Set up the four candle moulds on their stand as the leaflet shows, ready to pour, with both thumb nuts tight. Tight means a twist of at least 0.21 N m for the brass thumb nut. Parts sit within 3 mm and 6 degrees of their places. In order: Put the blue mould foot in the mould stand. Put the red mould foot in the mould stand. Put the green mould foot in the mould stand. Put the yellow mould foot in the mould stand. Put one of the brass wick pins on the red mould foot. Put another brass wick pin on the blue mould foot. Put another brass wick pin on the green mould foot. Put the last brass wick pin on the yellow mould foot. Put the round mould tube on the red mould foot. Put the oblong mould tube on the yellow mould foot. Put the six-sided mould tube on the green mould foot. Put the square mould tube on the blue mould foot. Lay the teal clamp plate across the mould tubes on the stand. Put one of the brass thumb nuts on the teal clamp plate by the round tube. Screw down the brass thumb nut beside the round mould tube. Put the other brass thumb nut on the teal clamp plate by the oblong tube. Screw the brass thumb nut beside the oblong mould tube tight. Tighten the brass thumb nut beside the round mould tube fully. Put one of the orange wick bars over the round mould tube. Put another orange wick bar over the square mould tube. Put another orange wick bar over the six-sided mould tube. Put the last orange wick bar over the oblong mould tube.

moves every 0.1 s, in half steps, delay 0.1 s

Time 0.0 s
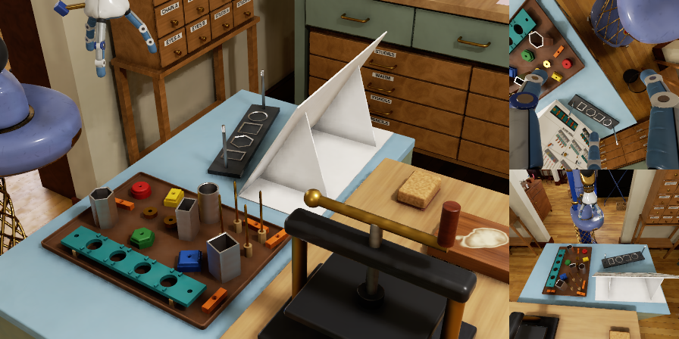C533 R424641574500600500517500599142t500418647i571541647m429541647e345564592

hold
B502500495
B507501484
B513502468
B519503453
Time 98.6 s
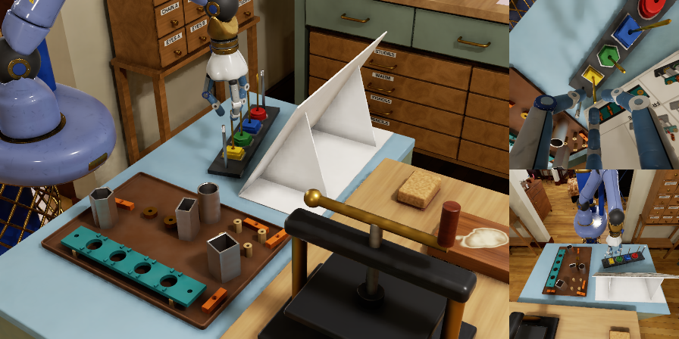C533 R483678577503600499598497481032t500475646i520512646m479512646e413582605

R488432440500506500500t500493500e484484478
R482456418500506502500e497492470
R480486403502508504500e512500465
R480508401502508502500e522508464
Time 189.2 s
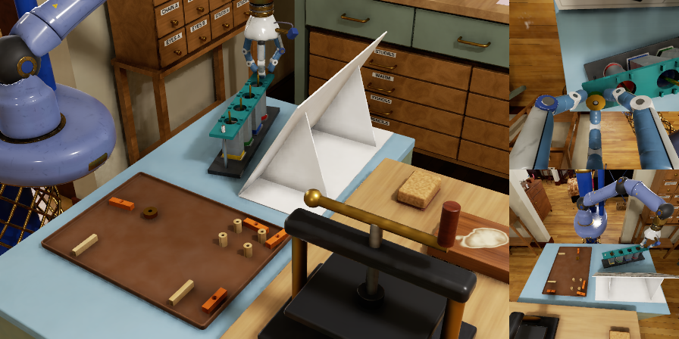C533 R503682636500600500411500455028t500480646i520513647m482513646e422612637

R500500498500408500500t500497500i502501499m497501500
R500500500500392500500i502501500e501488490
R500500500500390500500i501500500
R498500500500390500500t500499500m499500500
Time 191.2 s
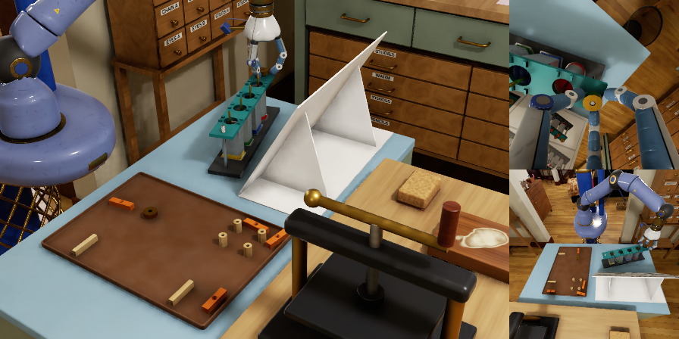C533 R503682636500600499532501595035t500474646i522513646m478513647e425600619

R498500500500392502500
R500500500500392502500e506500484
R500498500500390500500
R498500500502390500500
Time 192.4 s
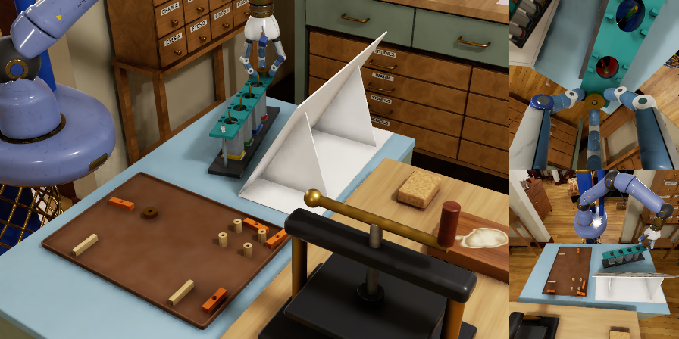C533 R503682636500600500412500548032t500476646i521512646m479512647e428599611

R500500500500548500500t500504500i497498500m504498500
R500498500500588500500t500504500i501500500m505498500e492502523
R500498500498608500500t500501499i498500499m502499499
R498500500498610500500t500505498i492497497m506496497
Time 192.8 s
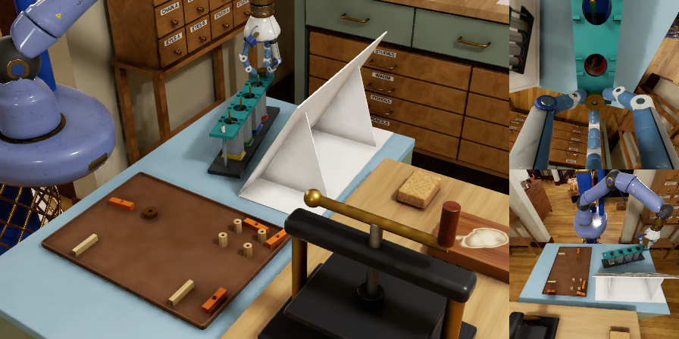C533 R503682636500600500441500581027t500479647i521511646m483510647e427599613

R498500500500610500500t500509496i488493495m510494494
R498498500500612498500t500511495i488493494m511493494
R498498500500612498500i489493495
R498498500500612500500e494508523
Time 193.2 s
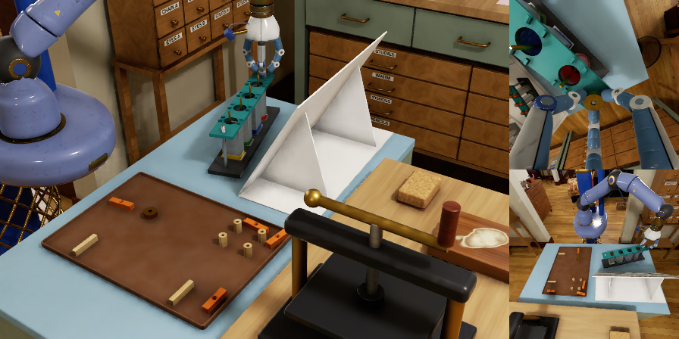C533 R503683636500600500518500598024t500479646i518510645m484509646e426600618

R500498502500612500500m511493494
R500498502500612500500i490493495
R498498502500612498500
R498498502500610498500
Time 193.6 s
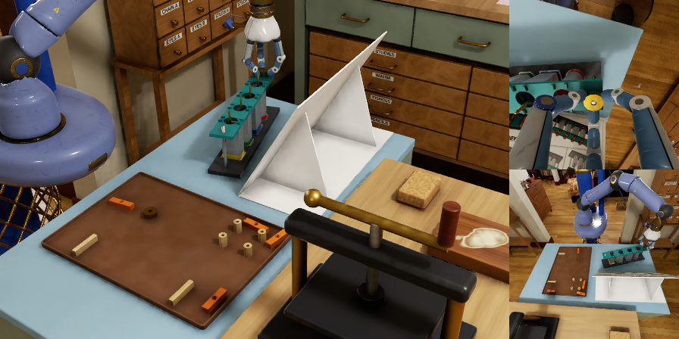C533 R503683635500600500590500544024t500479646i518510645m484509646e424602623

R500496504500610500500e494512523
R500498504500612500500
R500498504500612500500i492493496m511492494
R500496504500604498500t500508497i494495497m509494496
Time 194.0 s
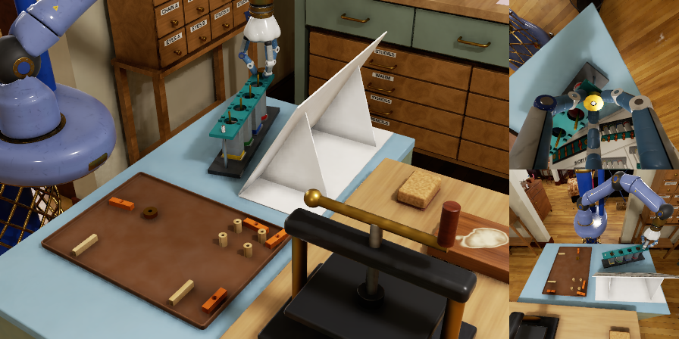C533 R503683635500600500594500465024t500479646i517510645m483509646e423604627

R500496504500566498500t500503499i498498499m503498499
R500496504500526500500t500499500i501500500m500501500
Rt500498500i501500500m500500499
R502498502500500500500t500497500i502500500m499500499
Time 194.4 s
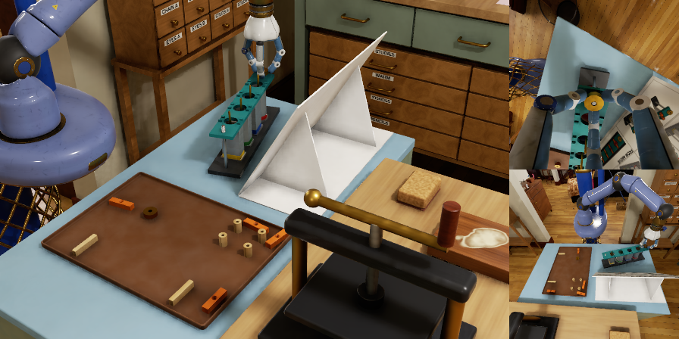C533 R503682636499600500579500438028t500478646i518511646m480511647e423605628

Ri502501500
R500500500
R498496500
R498480498
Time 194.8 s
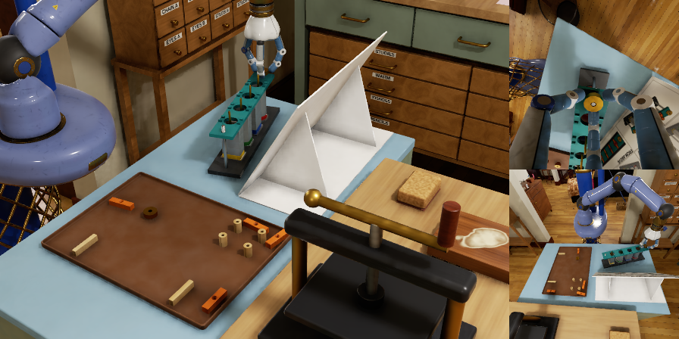C533 R503682636500600500579500438031t500476646i520512646m479511646e423605628

R495460491500498500500
R483442470500492500500
R470438445500486500500t500498500i502501500m497502500e466448482
R456460423500482500500t500497500i503502500
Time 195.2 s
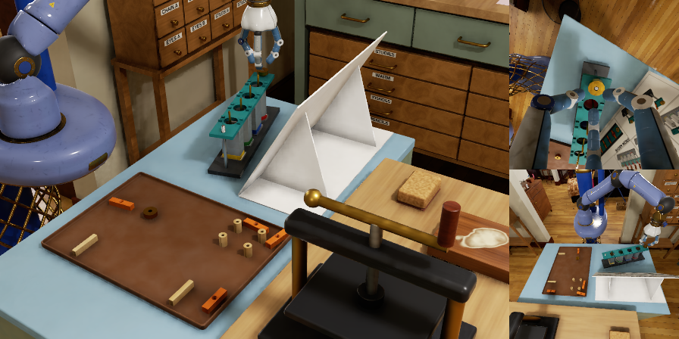C533 R500673632500600500581500442031t500476646i520512646m480511646e421600627

R447492408500480500500i503502501m497503501
R444510400500478502500
R442514400500476502500
R442516400498476502500e470460463
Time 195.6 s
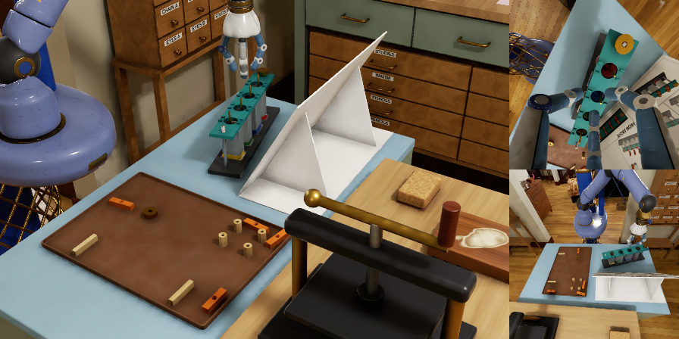C533 R489672612500600501589500455038t500473646i523514646m477513647e412588620

R442516402498476502500e473466465
R444518402498478502500
R444518400498478502500
R444516402500476502500
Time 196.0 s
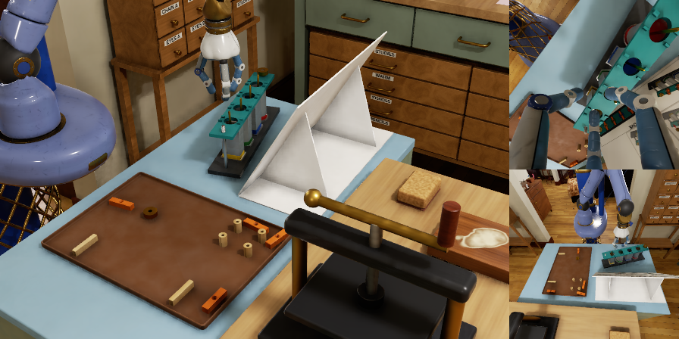C533 R477675591500600500596500470038t500473646i523514647m477514647e406579611

R444516402500476502500
R444516402498478500500
R444516402498478500500e490488463
R444516404500478502500
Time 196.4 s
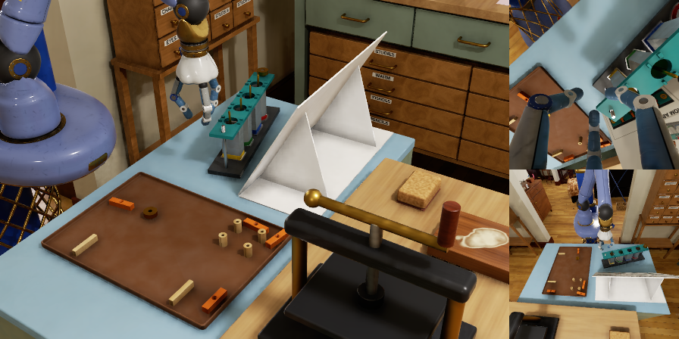C533 R464679567501600500599499489038t500473646i523514647m477514647e402574599

R446516404500478502500
R446516402498478500500
R444516402498476500500
R444516402498476502500
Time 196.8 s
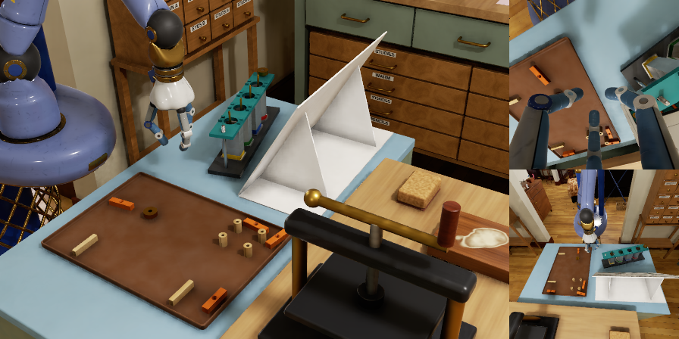C533 R452683547501600500600499507038t500473646i523514647m477514647e401572589

R446518404500478502500
R449532410500480500500e522514458
R456546421498482500500
R473562451498488502500
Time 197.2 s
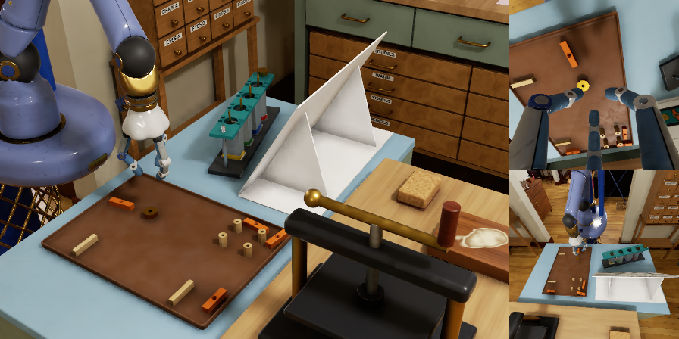C533 R442688529500600501598500520038t500473646i523514647m477514647e403574581

R488572481
R498560498
R500538500
R498518500
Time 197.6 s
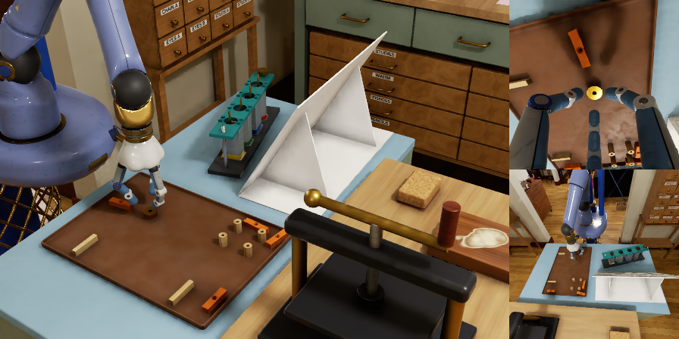C533 R440702525499600500597501524038t500473646i523514647m477514647e413580574

hold
R500500502
hold
hold
hold
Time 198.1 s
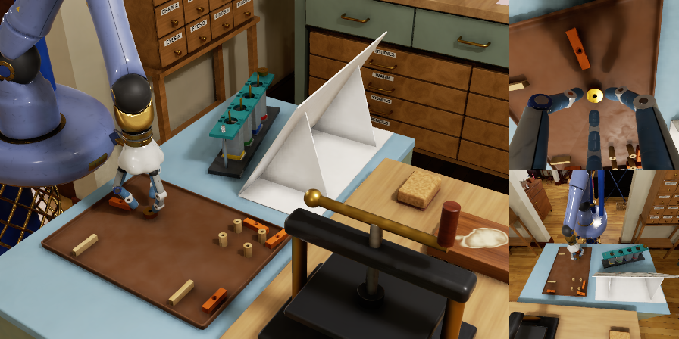C533 R440703525500600500597500523038t500473646i523514647m477514647e413581574

hold
R502514498500498498500
R506530497
R504532496
R502526500
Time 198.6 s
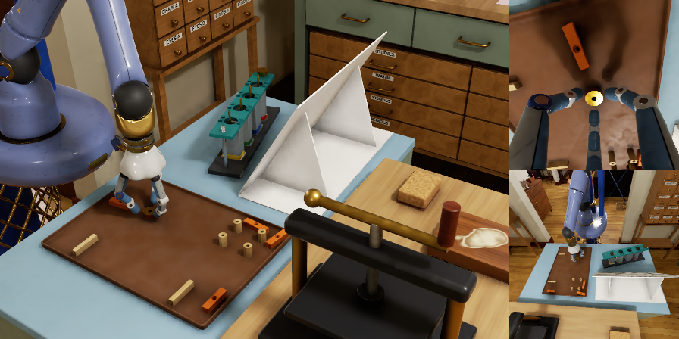C533 R441708525500600500597500524038t500473646i523514647m477514647e415583571

R500514500
R500504500
hold
Rt500502501i498499500m503498500
Rt500507501i493496500m508495500
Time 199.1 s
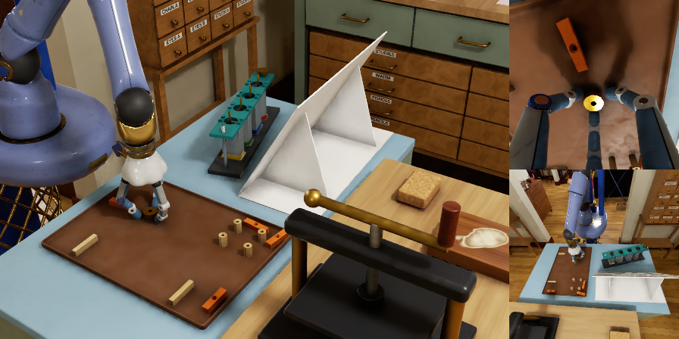C533 R441710525500600500597500524038t500473646i523514647m477514647e416584571

Ri495497500m502499499
Rt500504498i494496498m506496497
Rt500507496i490494495m510494495
Rm511494496
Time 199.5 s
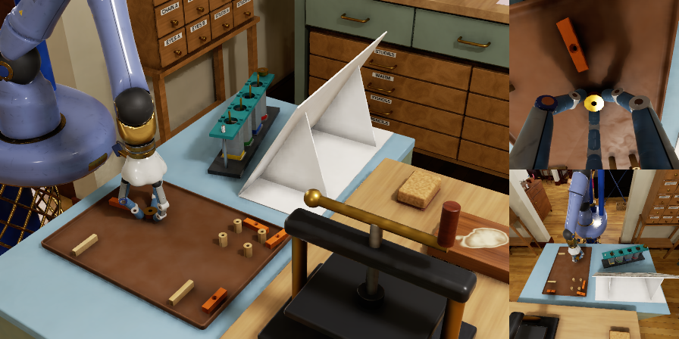C533 R441710525500600500597500524025t500479646i518510646m482510645e416584571

Rm509495497
hold
R500496500t500507498i491495496m509495496
R500482500i490495496
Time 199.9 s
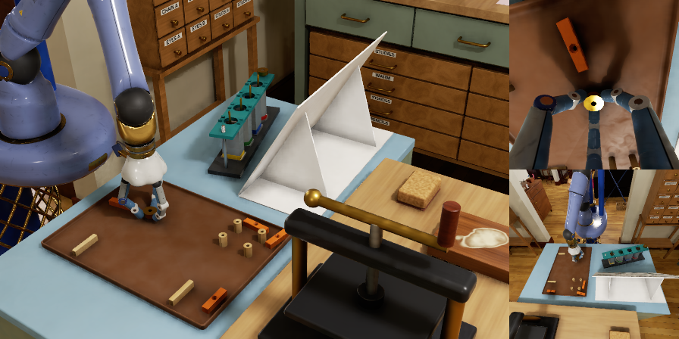C533 R441709525500600500597500524024t500479646i518510646m483510646e416584571

R502462502m510494496
R509436509500494500500t500508497m510494495e472472533
R520416520500488500500i489494495m511494494
R539416536500482500500t500509496i488493494m513493494
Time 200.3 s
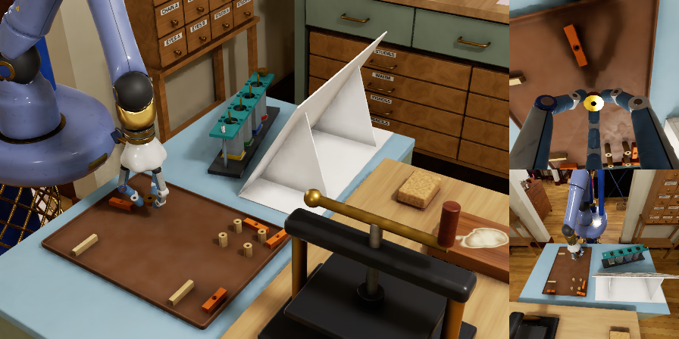C533 R443697527501600500596499528024t500479646i517510646m483510646e410578577

R551428550500474500500
R562442559502468500500t500510496m512493494
R570450565502464500500
R571456568500462500500
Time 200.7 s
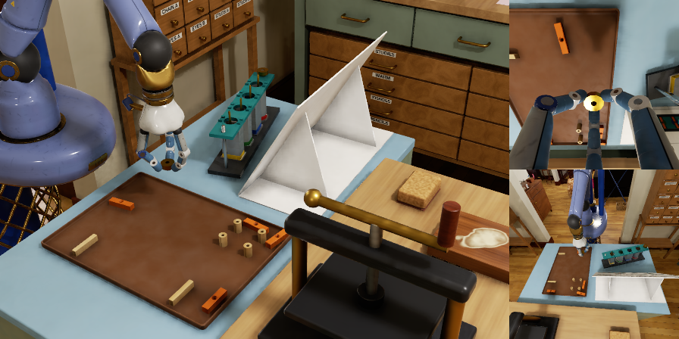C533 R455684539501600500587499549024t500479646i517509646m483510646e405574583

R571458568500462500500e503502526
R569458569502464498500e509504525
R569460567502464498500
R569458567500464498500
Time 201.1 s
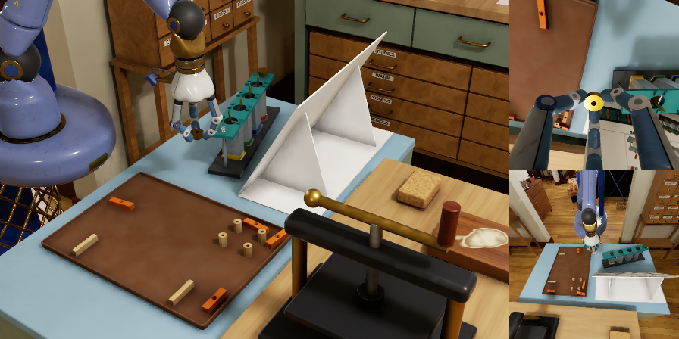C533 R470675553501600500571499571024t500479646i517509646m483510646e406575588

R568464563500464500500
R551492550502472498500
R531524529502484498500
R513534511
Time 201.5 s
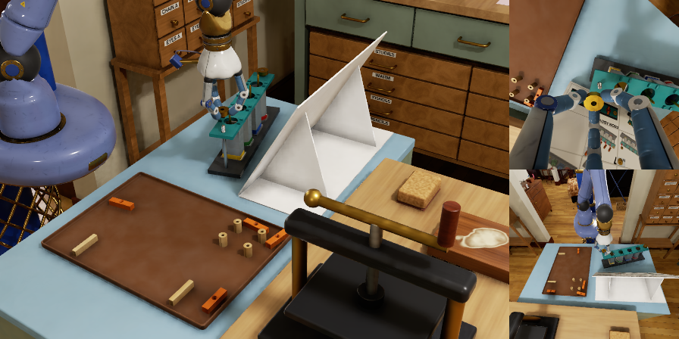C533 R481673564501600501555499583024t500479646i517509646m483510646e411578591

R504530504500498500500
R500516500
hold
R500500498500500498500
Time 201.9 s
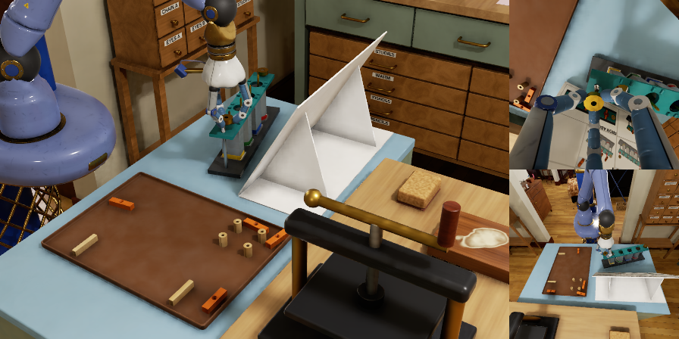C533 R482677564501600501555499584024t500479646i517509646m483510646e413579591

hold
hold
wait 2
R498500502
R494500503
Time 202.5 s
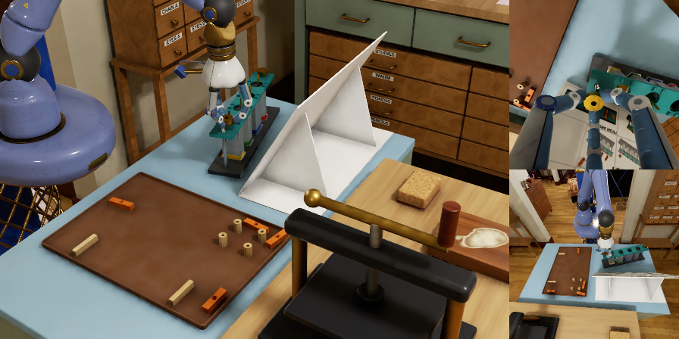C533 R482677564502600501554498584024t500479646i517509646m483510646e412579591

R491502505
R491502507
R493504505
R494504503t500509496i487494494m512492493
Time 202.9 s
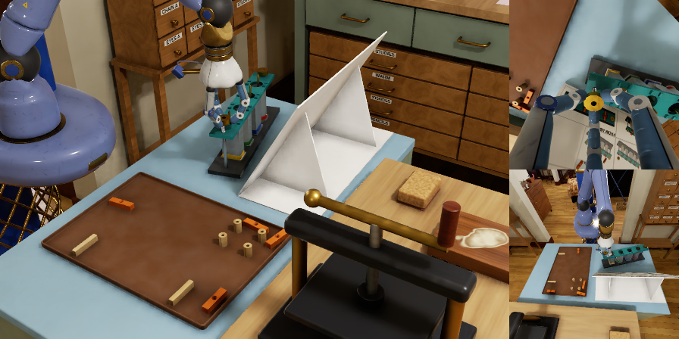C533 R480678566502600501554498584024t500479646i517509646m483510646e411578591

R496506504
R498508502
R500510500
R500510500
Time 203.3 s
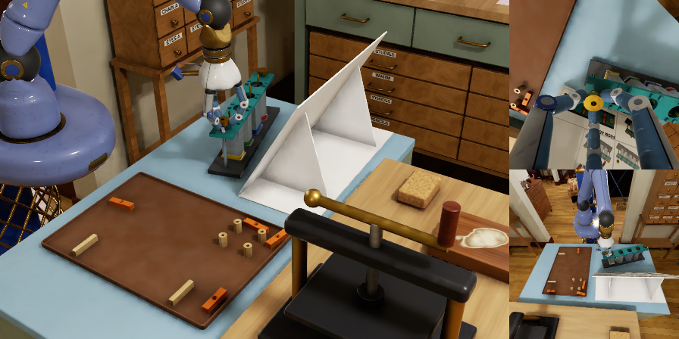C533 R480680566502600501555498584024t500479646i517510646m483509646e411578591

R500510500
R500508500
R500508500
R500510500
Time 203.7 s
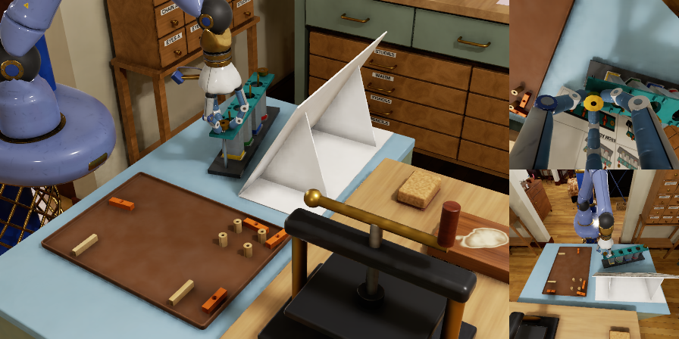C533 R480682566502600501554498584024t500479646i517510646m483509646e412579591

R500508500
R500498500
hold
hold
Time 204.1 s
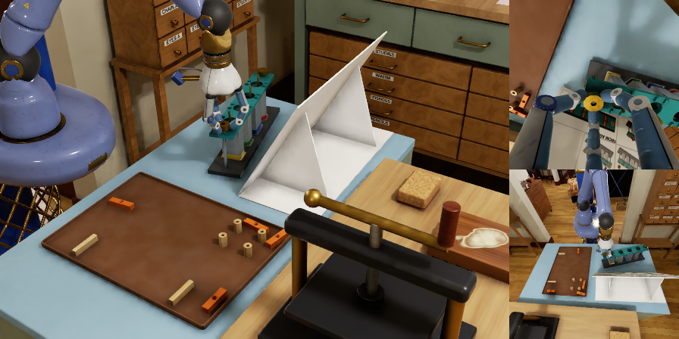C533 R480682566502600501554498584024t500479646i517510646m483509646e412579591

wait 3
R498500500498502502500
R498500500498510504500
R498498500498544502500
R498498500500580500500i489493494
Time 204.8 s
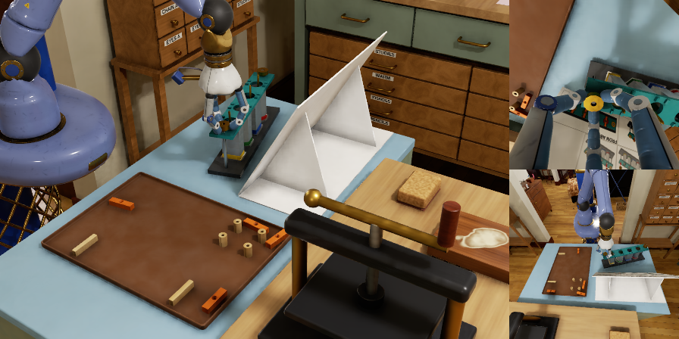C533 R480682566500600500560500580024t500479646i517510646m483510646e413580593

R498500500500600500500
R498500500500604500500e509510529
R498498500500604500500
R498498500500604500500
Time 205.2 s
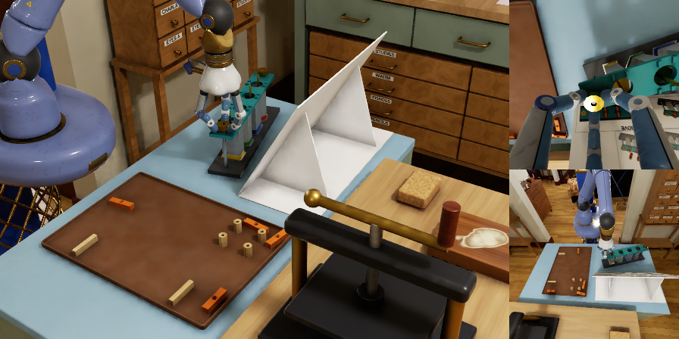C533 R480682566500600500598500521024t500480646i517509646m483510646e414581598

R498498500500604500500
R498498502500604500500e509514533
R498498502500604500500
R498498502498604498500
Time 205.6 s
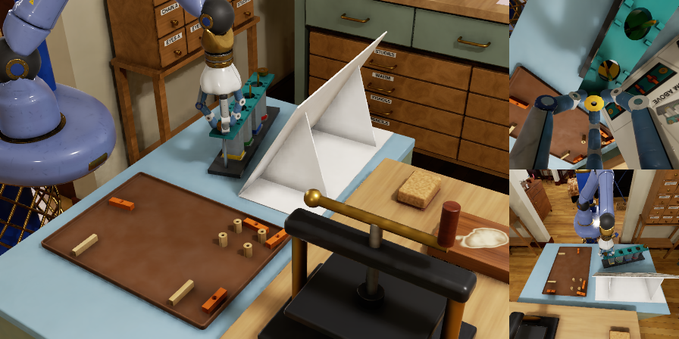C533 R480682566500600500585500448024t500480646i518509646m483510646e416584604

R498498500500606498500
R498498502500604500500e511520533
R500498502500604500500i486494494m512491494
R500498502500604500500
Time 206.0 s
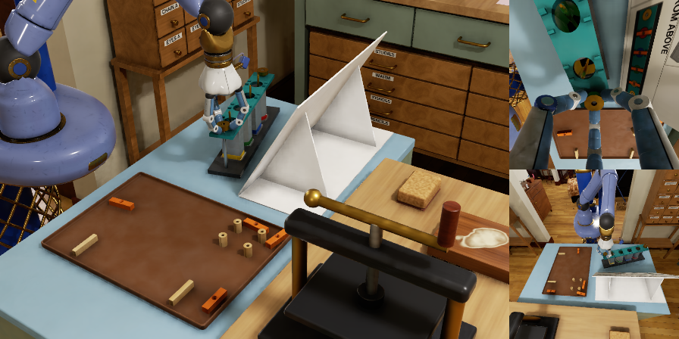C533 R479682566500600500525500403024t500480646i518509646m484511646e418588610

R500498500500604498500
R500498502500602498500e511528533
R500498502500602500500
R500498500500604500500
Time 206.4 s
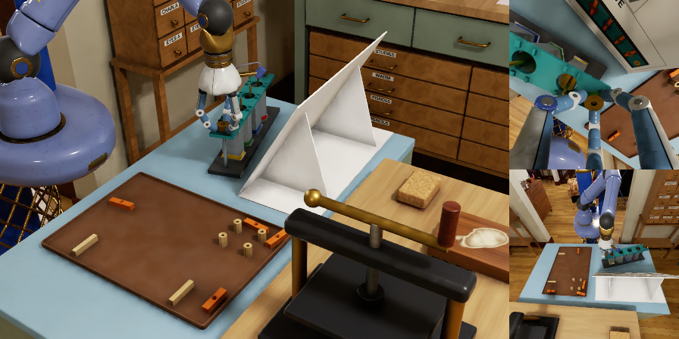C533 R479682566500600500452500413024t500480646i518510646m483510646e421593617

R500498500500604500500
R500498502500602500500
R500498500498602500500e513534529
R500498500498598500500t501506497i490495495m509493495
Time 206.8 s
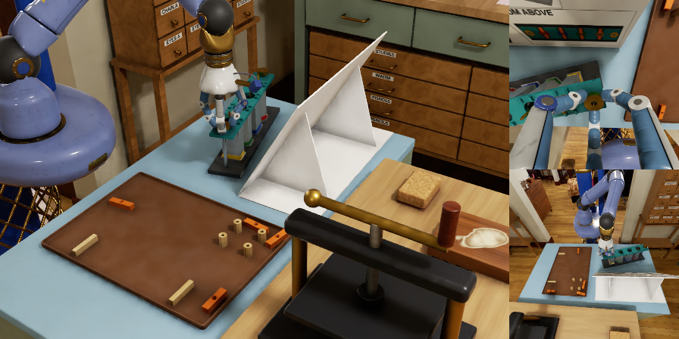C533 R479682566500600500405500470024t500480646i518510646m483510646e423599622

R500498500500562500500t500502499i496498498m503497498
Rt500499500i500501500m499500500
R500498500500494500500t500499500i501501500m499501500
R500500500500474500500t500498500i501501500m499501500
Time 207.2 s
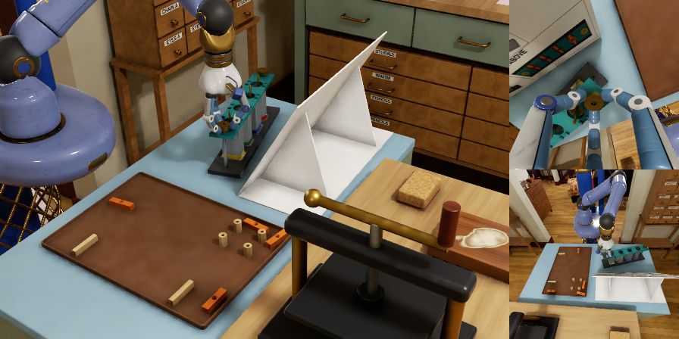C533 R479682566500600500400500507026t500478646i518510646m482511646e424602624

R500500500500440500500t500498500i502501500m498501500
R500500500500408500500t500498500e490474483
R500498500500394500500t500499500
R498500500500392500500i501501500m499501500
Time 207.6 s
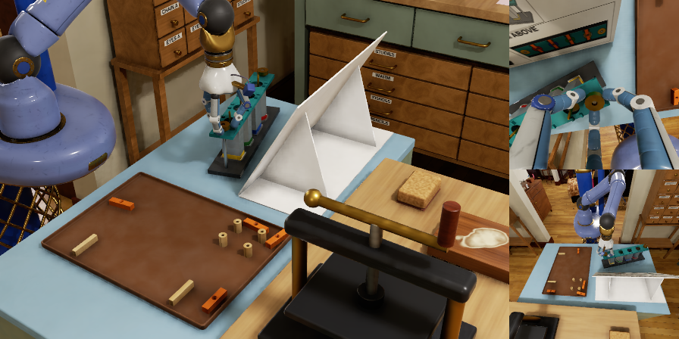C533 R479682566500600500406500466031t500476646i521512647m480512646e423598621

R498500500500390500500t500499500i501501500m498501500e487472472
R500498500500390500500i501501500
R500498500500390502500i501501500
R500498500500392502500t500499500m499500500
